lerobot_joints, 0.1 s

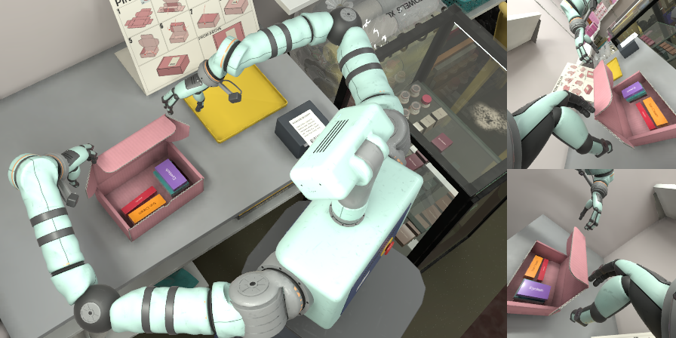R joints 82 61 -64 111 95 -62 42, 495 -76 1109, 8 8 -99, 67 74 11, 54, tips 13 6 105, 18 72 105, 3 73 105. L joints 66 52 -34 76 132 -97 -19, 560 198 1108, 6 -9 -99, -19 98 -10, 54, tips 13 -6 105, 18 -72 106, 4 -73 105. Torso joints 301. Base. Camera -76 549 2340, 24 -42 -87, -80 -60 7
{"right_j1.pos": 82.2, "right_j2.pos": 61.0, "right_j3.pos": -64.4, "right_j4.pos": 111.1, "right_j5.pos": 94.7, "right_j6.pos": -62.4, "right_j7.pos": 42.0, "right_grip.pos": 67, "right_thumb_x.pos": 13.0, "right_thumb_y.pos": 5.8, "right_thumb_z.pos": 104.8, "right_index_x.pos": 17.6, "right_index_y.pos": 72.4, "right_index_z.pos": 105.3, "right_middle_x.pos": 3.3, "right_middle_y.pos": 72.8, "right_middle_z.pos": 105.0, "left_j1.pos": 66.0, "left_j2.pos": 52.4, "left_j3.pos": -33.7, "left_j4.pos": 75.7, "left_j5.pos": 132.0, "left_j6.pos": -97.0, "left_j7.pos": -18.8, "left_grip.pos": 67, "left_thumb_x.pos": 12.8, "left_thumb_y.pos": -5.9, "left_thumb_z.pos": 104.7, "left_index_x.pos": 17.6, "left_index_y.pos": -72.1, "left_index_z.pos": 105.9, "left_middle_x.pos": 3.7, "left_middle_y.pos": -72.6, "left_middle_z.pos": 105.1, "t1.pos": 300.7, "forward.pos": 0.0, "left.pos": 0.0, "turn_left.pos": 0.0}

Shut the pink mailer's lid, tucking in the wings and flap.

{"right_j1.pos": 85.8, "right_j2.pos": 56.6, "right_j3.pos": -67.9, "right_j4.pos": 105.5, "right_j5.pos": 90.8, "right_j6.pos": -67.7, "right_j7.pos": 53.2, "right_grip.pos": 67, "right_thumb_x.pos": 13.1, "right_thumb_y.pos": 5.5, "right_thumb_z.pos": 104.8, "right_index_x.pos": 17.6, "right_index_y.pos": 72.6, "right_index_z.pos": 105.3, "right_middle_x.pos": 2.9, "right_middle_y.pos": 72.9, "right_middle_z.pos": 105.1, "left_j1.pos": 69.1, "left_j2.pos": 48.9, "left_j3.pos": -36.4, "left_j4.pos": 73.2, "left_j5.pos": 122.2, "left_j6.pos": -92.1, "left_j7.pos": -15.0, "left_grip.pos": 67, "left_thumb_x.pos": 12.8, "left_thumb_y.pos": -5.8, "left_thumb_z.pos": 104.7, "left_index_x.pos": 17.6, "left_index_y.pos": -72.3, "left_index_z.pos": 105.9, "left_middle_x.pos": 3.6, "left_middle_y.pos": -72.6, "left_middle_z.pos": 105.8, "t1.pos": 300.6, "forward.pos": 0.0, "left.pos": 0.0, "turn_left.pos": 0.0}
